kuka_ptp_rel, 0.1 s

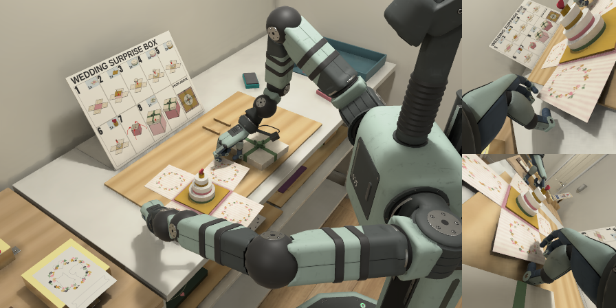R joints 136 26 -43 128 -62 12 -76, 414 -328 23, 20 8 -98, 88 42 22, 24, tips 14 14 90, 13 65 91, 5 36 63, -8 34 56. L joints 97 13 62 71 12 -14 -81, 602 -75 29, 12 -25 -96, -40 87 -28, 23, tips 14 -15 90, 13 -64 92, 5 -36 62, -9 -34 56. Torso joints 636. Base. Camera 468 718 880, -5 -78 -62, -100 6 1

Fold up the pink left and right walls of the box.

R: PTP_REL {A1 -0.38, A2 -0.19, A3 0.38, A4 -0.17, A5 0.30, A6 0.14, A7 0.05}
R: GRIP(24.0)
L: PTP_REL {A1 -0.12, A2 -0.12, A3 -0.06, A4 -0.01, A5 -0.07, A6 0.10, A7 -0.08}
